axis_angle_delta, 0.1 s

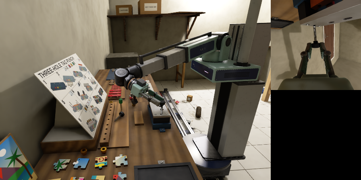R 522 455 134, -73 59 -33, -64 -77 4, 25. Base. Camera 648 1079 443, -3 -93 -37, -100 5 -3

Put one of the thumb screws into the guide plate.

position: 0.0 0.0 -0.3; gripper: 1.6
base: 0.0 0.0 0.0
